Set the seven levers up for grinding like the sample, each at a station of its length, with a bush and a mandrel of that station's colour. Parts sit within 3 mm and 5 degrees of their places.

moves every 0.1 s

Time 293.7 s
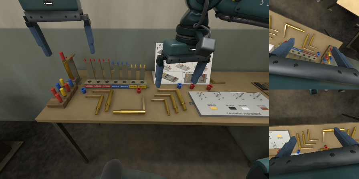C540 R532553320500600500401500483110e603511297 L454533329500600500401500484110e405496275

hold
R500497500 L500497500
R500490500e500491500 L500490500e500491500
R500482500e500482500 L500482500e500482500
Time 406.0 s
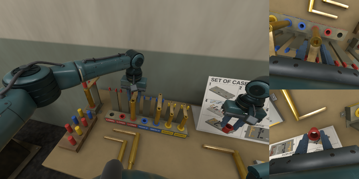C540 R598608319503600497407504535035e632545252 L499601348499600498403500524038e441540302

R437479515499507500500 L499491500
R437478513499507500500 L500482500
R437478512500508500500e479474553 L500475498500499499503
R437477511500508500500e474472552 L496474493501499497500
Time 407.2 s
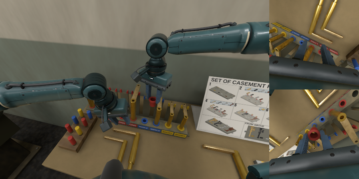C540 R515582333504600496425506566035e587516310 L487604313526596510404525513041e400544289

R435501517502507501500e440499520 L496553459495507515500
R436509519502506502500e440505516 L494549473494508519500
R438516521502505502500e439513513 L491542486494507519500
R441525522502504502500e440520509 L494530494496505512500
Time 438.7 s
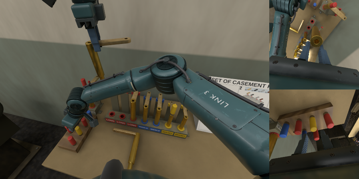C540 R429616322459591510477500403037e523540313 L468536348504600509491492599024e419504288

R501523499
R500521499
R500516499500500500463
R500509499
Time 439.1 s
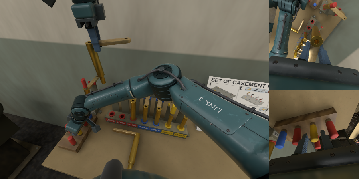C540 R429625322459591510477500403036e521546312 L468536348504600509491492599024e419504288

hold
hold
hold
hold
hold
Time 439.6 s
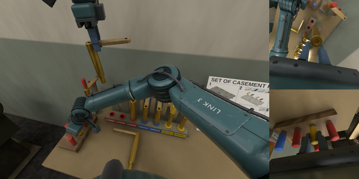C540 R429626322459591510477500403020e521547312 L468536348504600509491492599024e419504288

R501496500 L504498500500497500500
R501491500e501491501 L509500501500494500500
R501484500500501500500 L514504503498489499500
R503478499499503499500 L516507504497483497500
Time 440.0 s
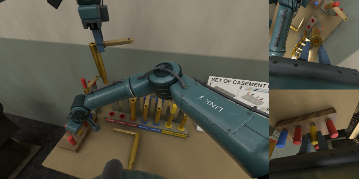C540 R430624322459591510477500403020e522543312 L470537348504600508485492599024e422505289

R514474501496511498500 L514512504496478496500
R527473502494518497500 L509517505495475497500e507508505
R542472503493524496500 L504523506495474498500e504508505
R554471502492527495500e536462507 L500528507496473498500e500509505
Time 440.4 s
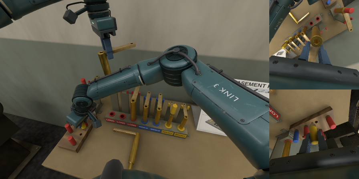C540 R438613323464593512458495409020e530532315 L475545351507600503452500588024e426509292

R561473501493528495500e541463505 L498531507496473499500e499513505
R563475499493528495500e543466501 L498532506496474501500e502514506
R564477496494529495500 L502532504497474502500e505512506
R565479495495529495500 L507531501498473503500e506510505
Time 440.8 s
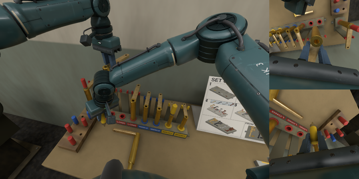C540 R467600323478596515421491440020e548516316 L475563354505600500418504558024e426515295

R566481494497529495500 L514532497499474503500e510509506
R566482493498529495500 L519533494499476503500e513509506
R567483494499529494500 L516535494499483503500e511513506
R568484495500529494500 L510533495500490502500e507513506
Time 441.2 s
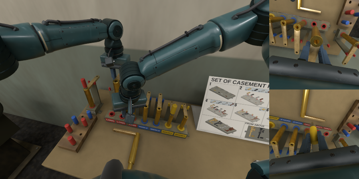C540 R492593321490598519404495473020e568505310 L481577353501600500404501529024e430520297

R568486497502528495500 L504525497500495501500e503511504
R568487500503528495500 L501513498e501507502
R569488504504528495500e552504477 L500503499e501502501
R569490507506527496500e557520479 Le501499500
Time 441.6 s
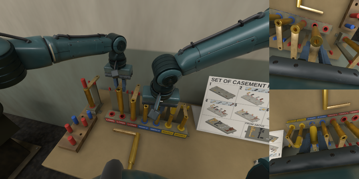C540 R525587321507597524402502520020e589502301 L483588352500600500403500523024e431524299

R569493511507527496500e558532478
R567495514508526496500e550534476
R558500515508524496500e538532479
R547504514508522496500e525526485 L500496499
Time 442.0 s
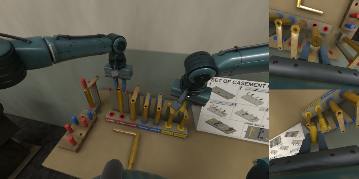C540 R552585327521593529417502555020e611516291 L483588352499600500403499523024e430524299

R530509509506516497500e514520493
R514512504504509499500e506515499
R505511501502504499500e501510503
R501508500
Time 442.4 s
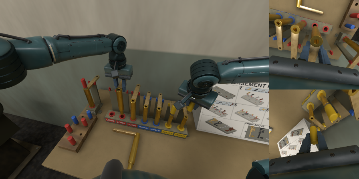C540 R560589330528591531427499568020e615522289 L483588352500600500403499523024e430524299

hold
R500501499
hold
hold
L501499498499500500500
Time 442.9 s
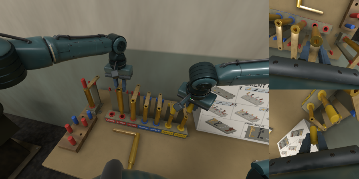C540 R560591330528591531427500568020e614523290 L483588352500600500403499523024e430524299

L502503498498501501500
L502505498
L500504499
L499503499
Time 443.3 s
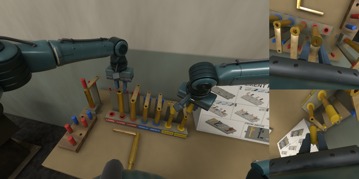C540 R560591330528591531427500568020e614523290 L483591352499600498403499524024e431526299

L499502500
L500503500
L500504499
L500502499500500500500
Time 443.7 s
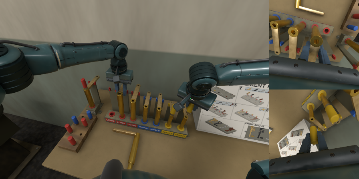C540 R560591330528591531427500568020e614523290 L483595352499600498403499524024e431528299

hold
hold
hold
hold
L500501499e501499500
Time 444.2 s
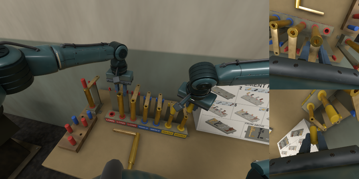C540 R560591330528591531427500568020e614523290 L483595352499600498403499524024e432528300

L500506499e500502500
L500510499e501505501
L500511500e501507501
L500510499e501506501
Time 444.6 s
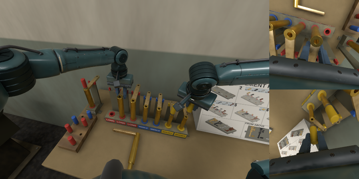C540 R560590330528591531427500568020e614523290 L483599352499600498403499524024e432531300

L500510499500500500514e502503501
L499505499
hold
hold
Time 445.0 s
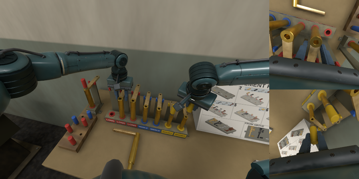C540 R560590330528591531427499568020e614523290 L483603352499600499403499524038e432532300

hold
L500498499
L500493499
L500485500
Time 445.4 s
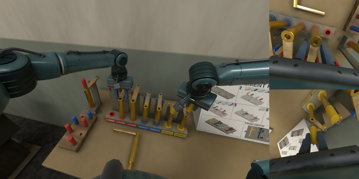C540 R560590330528591531427500568020e614523290 L483602352499600498403499524038e432531300

L500480499
L502478495
L504481488501500499507
L510486475503500499500
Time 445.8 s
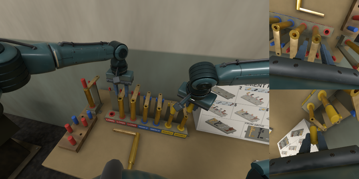C540 R560590330528591531427500568020e614523290 L484594350499600498403500524038e430526299

L515494463504500498500e485484494
L520507457503500498500e490488495
L523521454502500499500e499497499
L522532453500500500500e504505502
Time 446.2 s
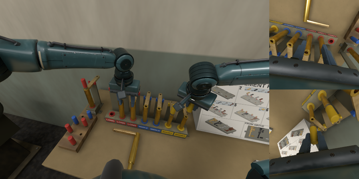C540 R560590330528591531427500568020e614523290 L492596332501600504403500524045e426522297

L519538453498500500500e509509504
L514543457497499500500
L510546462497499501500
L506545474497500501500
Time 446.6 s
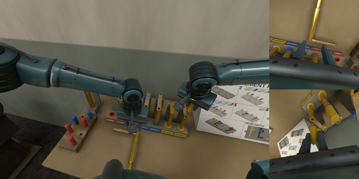C540 R560590330528591531427500568020e614523290 L499614313501600502403500523045e430528300

L504540487
L501529495
L500519499e504507501
L500509501e504503501
